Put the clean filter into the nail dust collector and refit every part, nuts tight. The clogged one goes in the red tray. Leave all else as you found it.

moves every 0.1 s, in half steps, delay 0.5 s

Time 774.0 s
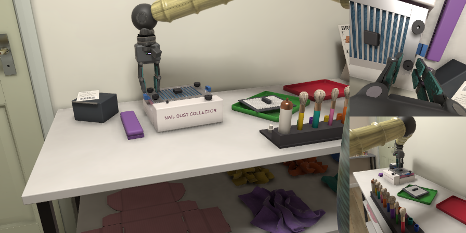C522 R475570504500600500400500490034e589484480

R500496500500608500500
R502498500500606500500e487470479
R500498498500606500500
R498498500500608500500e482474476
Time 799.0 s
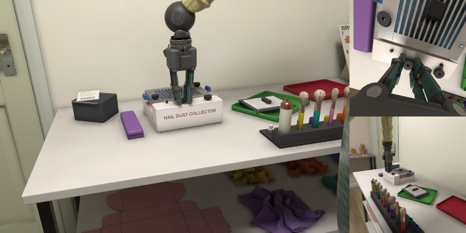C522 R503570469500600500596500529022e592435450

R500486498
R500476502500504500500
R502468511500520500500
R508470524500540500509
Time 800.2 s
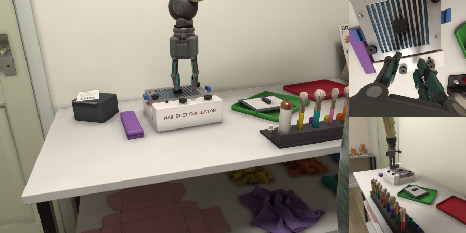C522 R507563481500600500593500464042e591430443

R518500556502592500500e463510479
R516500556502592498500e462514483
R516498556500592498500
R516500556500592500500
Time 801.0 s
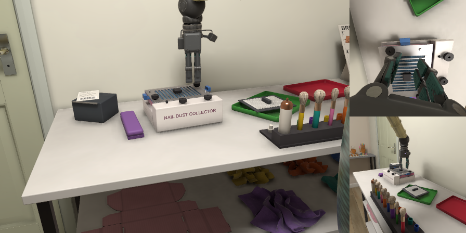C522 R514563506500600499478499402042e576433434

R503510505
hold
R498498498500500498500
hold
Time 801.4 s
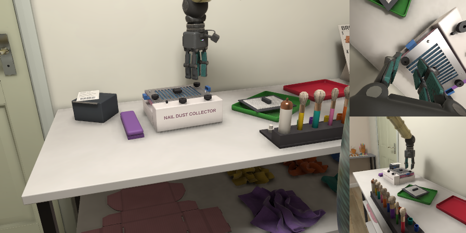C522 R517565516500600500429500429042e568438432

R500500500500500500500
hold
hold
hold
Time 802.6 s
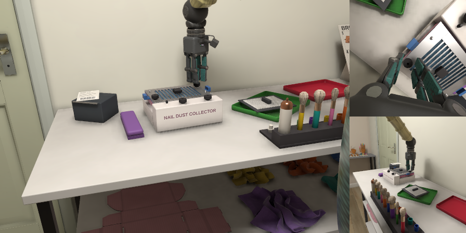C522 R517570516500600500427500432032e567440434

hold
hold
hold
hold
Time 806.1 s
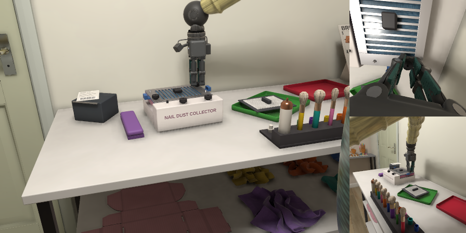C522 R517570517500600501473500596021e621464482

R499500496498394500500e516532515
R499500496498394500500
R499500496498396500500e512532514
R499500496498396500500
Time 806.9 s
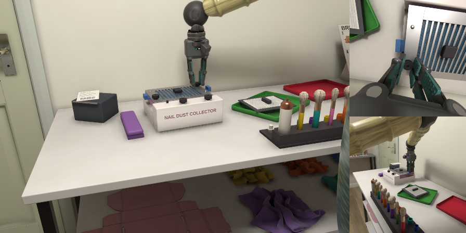C522 R517570517500600501405500469021e629478489

hold
hold
R500500498500500500511
hold
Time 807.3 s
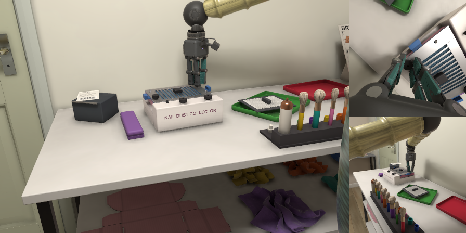C522 R517570517500600500447500415021e631483491

hold
hold
R498500500500506500500
R498498498500532500500
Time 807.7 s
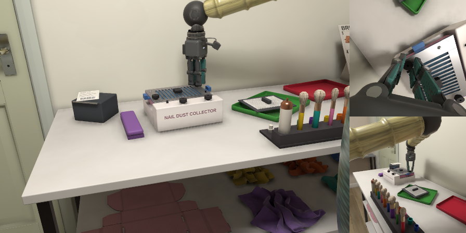C522 R517570517500600501452500412021e631484491

R500496498500562498500e495486495
R500496498500584498500
R498496500500598500500e492476490
R500496500500604500500
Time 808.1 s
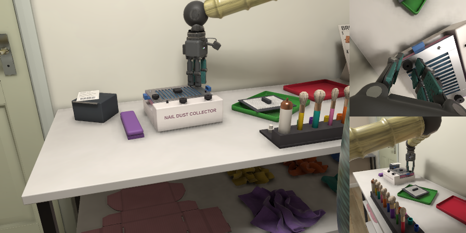C522 R517570517500600500451500413032e631483491

R500498500500606500500e490472488
R500498500500606500500
R500500500500604500500e486470485
R498498500502604500500
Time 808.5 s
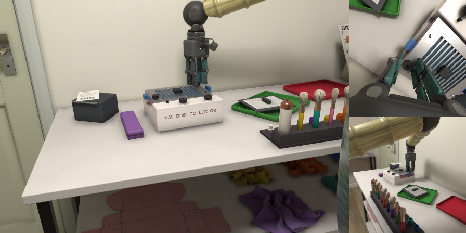C522 R517570517500600500406500465032e629479490

R500500498500606500500e482468485
R500498498500606500500
R500500500500606498500e479468480
R498498500500604498500
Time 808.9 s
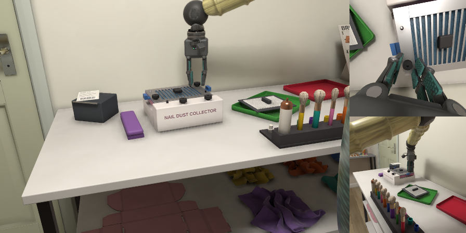C522 R517570517500600500406500534032e626473487

R498498500500604500500e476466477
R500498500502606500500
R500500498500606500500e470464472
R498498500500604500500
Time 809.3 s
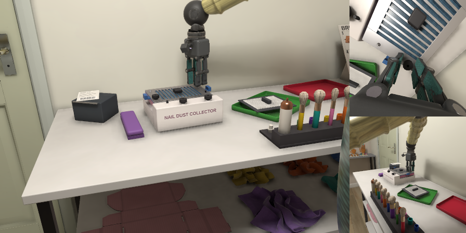C522 R517570517500600500460500592032e622465483

R500498500500604500500e467466470
R500498500500606500500
R500500498500606500500e460468464
R498498500500604498500
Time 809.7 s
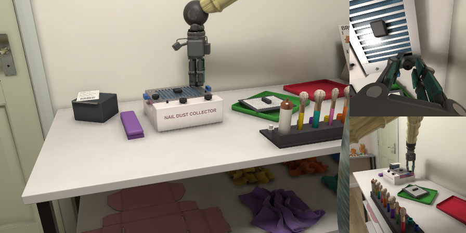C522 R517570517500600500538500592032e616457477

R500498500500604498500e454470459
R500498500502604500500
R500500498502606500500
R500498500500606500500e451478457
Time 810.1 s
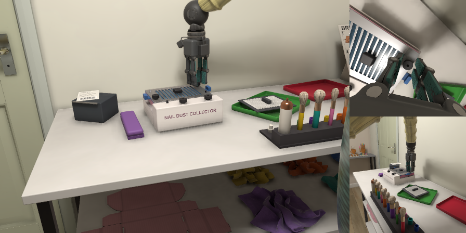C522 R517570517500600500593500536032e608450470

R498498500500604500500
R500500500500604500500
R500500498500604500500e447488454
R498500498500604500500
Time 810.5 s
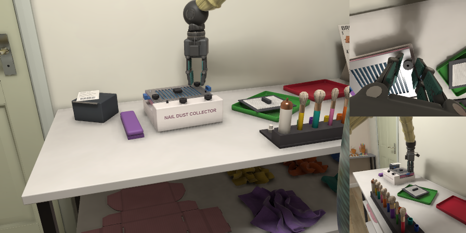C522 R517570517500600500591500458032e597443460

R500500500500604500500e444496451
R500500500502604500500e444500451
R498500498502602498500
R500502498500592500500
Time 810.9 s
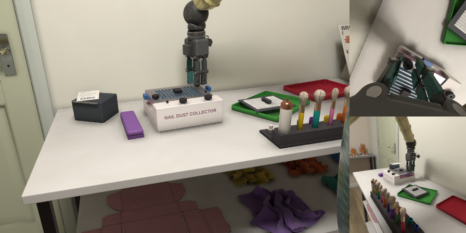C522 R517570516500600500533500405032e585440450

R500502500500574500500e463508471
R500502500500542500500
R500500500500514500500
R500500500
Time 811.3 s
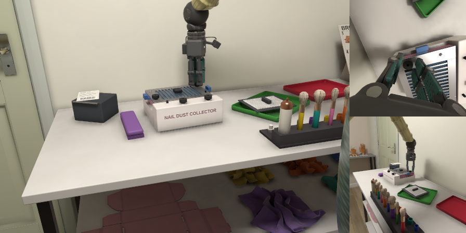C522 R517570516500600500455500411032e573440439

R500500500500498500486
hold
hold
hold
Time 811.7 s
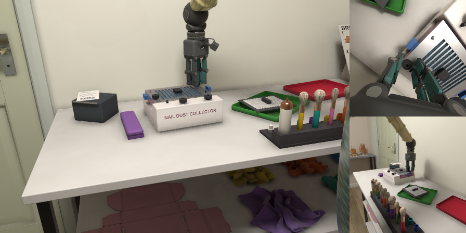C522 R517571516500600500426500432032e568441435

R500500500500496500500
R500500500500470500500
R500500500500438500500
R500500500500414500500e546492539
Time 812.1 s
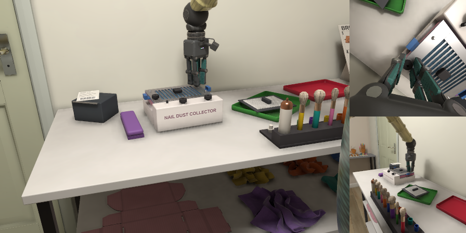C522 R517571517500600500427500432022e568441435

R500500500500402500500
R500500500500396500500e560498549
R500500500500396500500
R500500500498396500500
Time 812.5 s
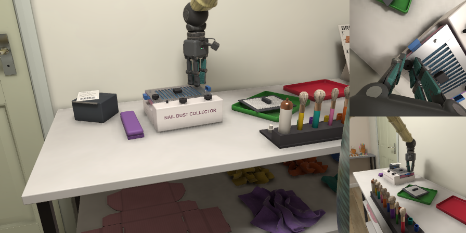C522 R517571516500600500445500417022e571440438

R500500500498394500500e560512553
R500500500498394500500
R500500500498396502500
R500500500498396500500e558524551
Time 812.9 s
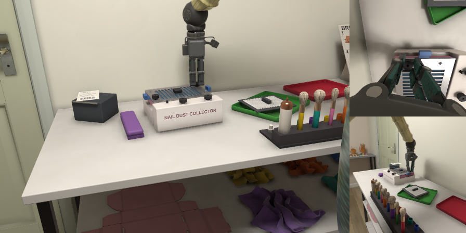C522 R517571516500600500519500402022e583440448

R500500500498396500500
R500500500498396500500
R500502500500396500500e549532543
R500502500500394500500
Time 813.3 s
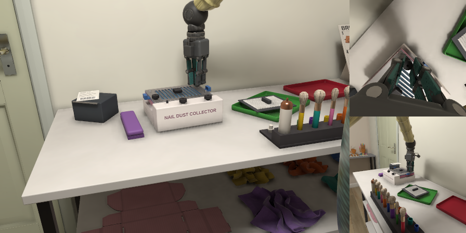C522 R517570516500600500584500446022e595442458

R500502500498394500500
R500502498498396500500e540538538
R498502498498396500500
R498502498498394500500
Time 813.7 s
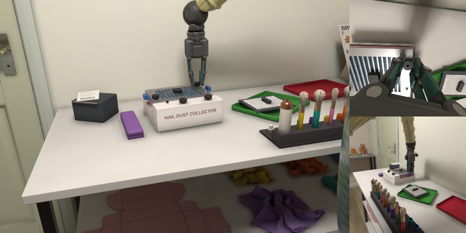C522 R517570517500600501597499523022e606448468

R498502498498394500500e535540533
R498502498498396502500
R500502498498396502500
R498502498498394500500e526542525
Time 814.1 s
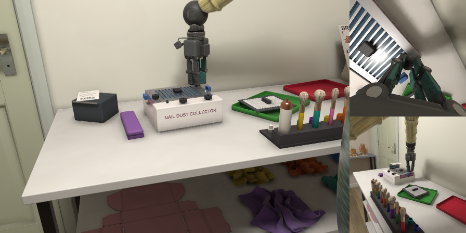C522 R517570517500600500551499586022e615456476

R498502498498394500500
R498502498498394500500
R498502498498394500500e519536520
R498502498498396500500
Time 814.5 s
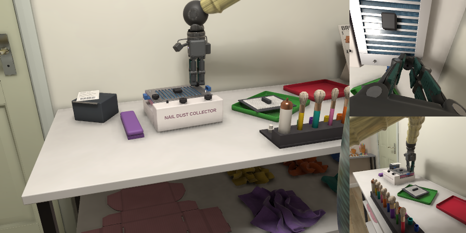C522 R517570517500600501473499596022e621464482

R498502498498396500500e516534515
R498502498498394500500
R498502498498394500500e516532513
R500502498500394500500
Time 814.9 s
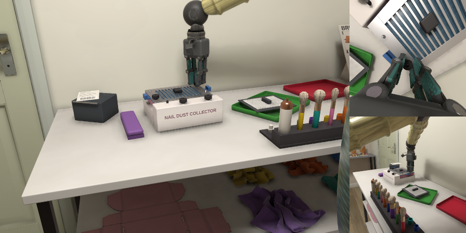C522 R517570517500600501412500547022e626472486

R500502498500396500500e512526510
R500502498498408500500
R498502498498426500500e505522507
R498502498500458500500
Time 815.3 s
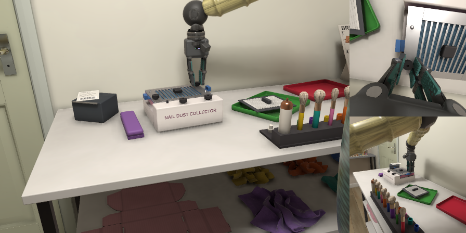C522 R517570517500600500405500469022e629479489

R500502498500486500500
hold
hold
R500502498500500500510
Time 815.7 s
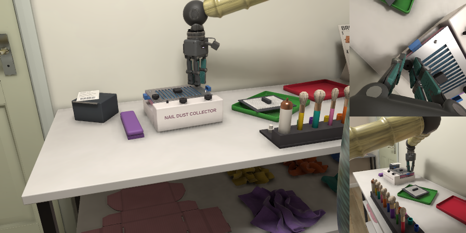C522 R517570517500600500447500415022e631483491

hold
hold
hold
R498498498500516500500
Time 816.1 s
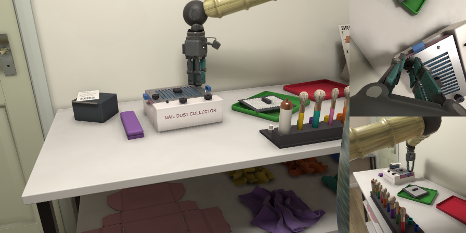C522 R517570517500600500452500412022e631484491

R498496500500546500500
R500496500500574500500e495484495
R500496498500594500500
R500498498500604500500e490474490
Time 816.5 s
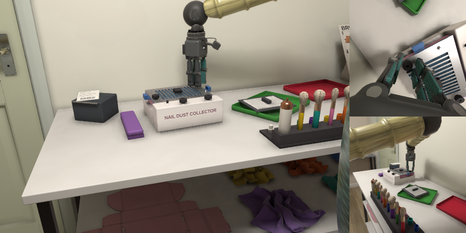C522 R517570517500600500452500412032e631484492

R498498498500606500500
R498498500500604500500e488472488
R500498500500604500500
R500500500500606500500e486472487
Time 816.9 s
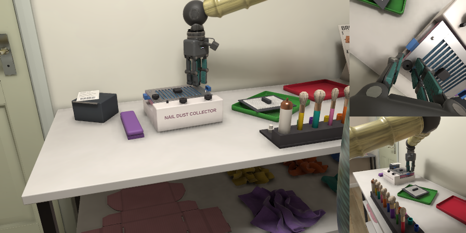C522 R517570517500600500415500447032e630480490

R500498500500606498500
R500500500500606498500e483468483
R500498500502604500500
R500500500502604500500e481468480
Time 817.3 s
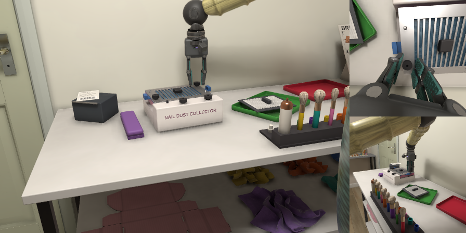C522 R517570517500600500403500524032e627474487

R500498500500606500500
R498500498500606500500
R498498500500606500500e472464473
R500498498500604500500
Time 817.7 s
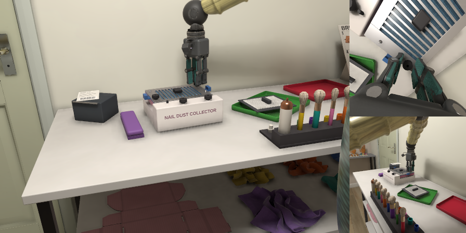C522 R517570517500600500459500591032e623467484

R500498500500604500500e468466472
R500498500500606500500
R500500498500606500500e461466467
R500498498500604498500
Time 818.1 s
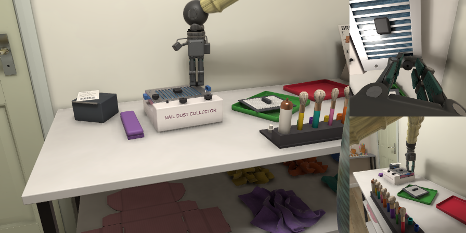C522 R517570517500600500529500596032e617459478

R500498500500604500500e456468462
R498498500502604500500
R500500500500606500500e452474459
R498500500500606500500
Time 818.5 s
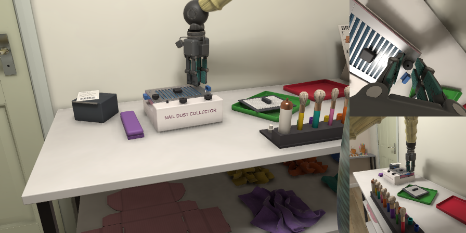C522 R517570517500600500589500545032e610451471

R500500500500604500500e451480457
R500498498500604500500
R500498498500604500500e447484454
R498498500500604500500
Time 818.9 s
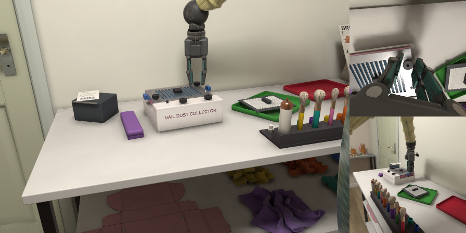C522 R517570517500600500591500458032e600444462

R498500500500604498500e443494453
R500500500500604498500
R500500498502606500500
R500502498502598500500e447502454
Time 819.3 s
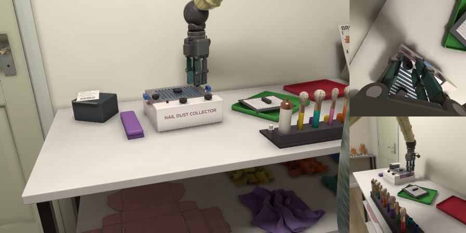C522 R517570516500600500542500409032e588440452

R500502498500584500500
R500504500500558500500
R500502500500526500500
hold
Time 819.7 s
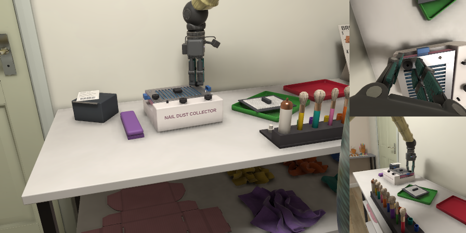C522 R517570517500600500463500407032e575439441

hold
R500500500500500500487
hold
hold
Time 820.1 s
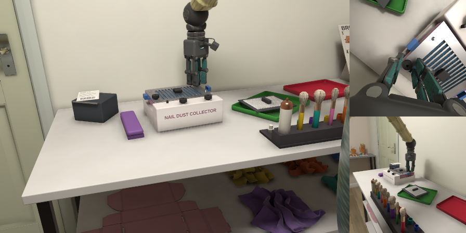C522 R517571516500600500427500432032e569440436

hold
R498498500500482500500
R500498500500452500500
R500498500500426500500e541494534
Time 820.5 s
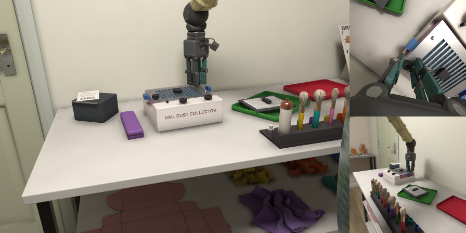C522 R517571516500600500426500432022e569440436

R500498500500406500500
R500498500500398500500e558498549
R500498500500396500500
R500498500500394500500
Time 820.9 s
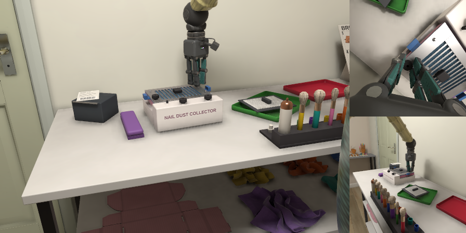C522 R517571516500600500439500421021e571440438

R500498498500394500500e560510551
R500498498500396500500
R500498500498396500500
R500498500498396500500e556522551
